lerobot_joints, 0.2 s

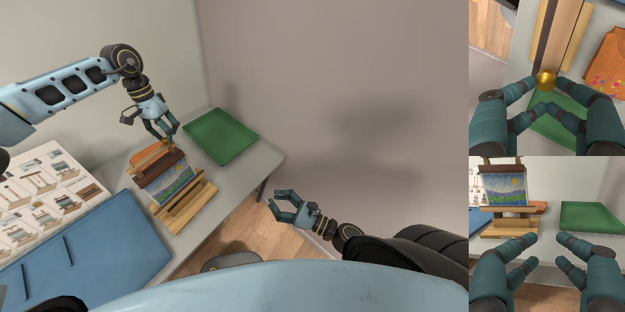R joints -53 -3 21 128 98 -61 -8, 297 -185 166, 71 67 -21, 68 -73 0, 22, tips 19 -19 131, 19 19 131, -19 19 131, -19 -19 131. L joints 98 34 -95 78 -71 91 100, 517 142 319, -16 -16 -97, 54 81 -22, 20, tips 18 17 130, 19 -19 131, -19 -6 126, -19 6 126. Torso joints 785. Base. Camera 125 -12 696, 58 -10 -81, -17 -99 0
{"right_j1.pos": -53.2, "right_j2.pos": -3.4, "right_j3.pos": 21.1, "right_j4.pos": 128.4, "right_j5.pos": 98.3, "right_j6.pos": -60.6, "right_j7.pos": -8.0, "right_grip.pos": 20, "right_thumb_x.pos": 18.6, "right_thumb_y.pos": -18.9, "right_thumb_z.pos": 130.6, "right_index_x.pos": 18.6, "right_index_y.pos": 19.2, "right_index_z.pos": 130.9, "right_middle_x.pos": -18.6, "right_middle_y.pos": 19.3, "right_middle_z.pos": 131.1, "right_ring_x.pos": -18.6, "right_ring_y.pos": -19.1, "right_ring_z.pos": 130.8, "left_j1.pos": 98.2, "left_j2.pos": 34.2, "left_j3.pos": -94.8, "left_j4.pos": 78.2, "left_j5.pos": -70.6, "left_j6.pos": 91.2, "left_j7.pos": 100.2, "left_grip.pos": 18, "left_thumb_x.pos": 18.3, "left_thumb_y.pos": 16.9, "left_thumb_z.pos": 130.2, "left_index_x.pos": 18.6, "left_index_y.pos": -18.9, "left_index_z.pos": 131.0, "left_middle_x.pos": -18.6, "left_middle_y.pos": -6.4, "left_middle_z.pos": 126.3, "left_ring_x.pos": -18.6, "left_ring_y.pos": 5.7, "left_ring_z.pos": 126.2, "t1.pos": 785.4, "forward.pos": 0.0, "left.pos": 0.0, "turn_left.pos": 0.0}

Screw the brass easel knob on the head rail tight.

{"right_j1.pos": -53.3, "right_j2.pos": -3.4, "right_j3.pos": 21.1, "right_j4.pos": 128.5, "right_j5.pos": 98.3, "right_j6.pos": -60.6, "right_j7.pos": -7.9, "right_grip.pos": 20, "right_thumb_x.pos": 18.6, "right_thumb_y.pos": -19.0, "right_thumb_z.pos": 130.6, "right_index_x.pos": 18.6, "right_index_y.pos": 19.1, "right_index_z.pos": 131.6, "right_middle_x.pos": -18.6, "right_middle_y.pos": 19.4, "right_middle_z.pos": 131.3, "right_ring_x.pos": -18.6, "right_ring_y.pos": -18.6, "right_ring_z.pos": 130.9, "left_j1.pos": 97.0, "left_j2.pos": 34.5, "left_j3.pos": -92.5, "left_j4.pos": 80.3, "left_j5.pos": -71.2, "left_j6.pos": 92.0, "left_j7.pos": 66.6, "left_grip.pos": 4, "left_thumb_x.pos": 18.3, "left_thumb_y.pos": 2.9, "left_thumb_z.pos": 125.2, "left_index_x.pos": 18.6, "left_index_y.pos": 4.1, "left_index_z.pos": 120.0, "left_middle_x.pos": -18.6, "left_middle_y.pos": 1.6, "left_middle_z.pos": 122.3, "left_ring_x.pos": -18.6, "left_ring_y.pos": -2.3, "left_ring_z.pos": 122.2, "t1.pos": 784.9, "forward.pos": 0.0, "left.pos": -0.1, "turn_left.pos": 0.0}
